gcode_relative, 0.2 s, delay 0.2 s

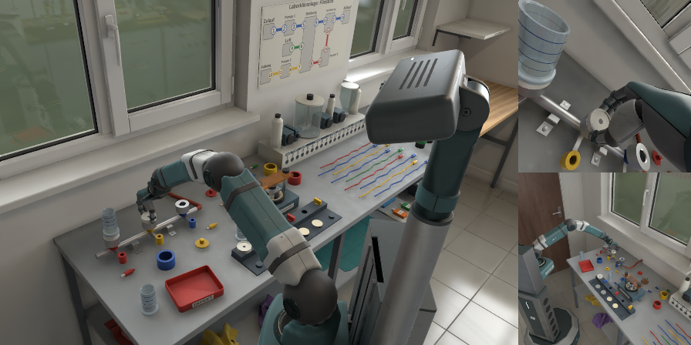R 610 -478 101, 0 0 -100, 74 -67 0, 42, tips 15 17 124, 22 74 125, 4 74 125. Base. Camera 115 641 1025, 9 -85 -53, -99 -14 5

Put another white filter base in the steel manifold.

G91 G1 X0.0 Y-0.1 Z0.6 A0.0 B0.0 C0.0 S41.9
M100 (thumb) 0.0 -21.3 3.9
M100 (index) 0.7 14.2 3.0
M100 (middle) 0.4 8.6 2.3
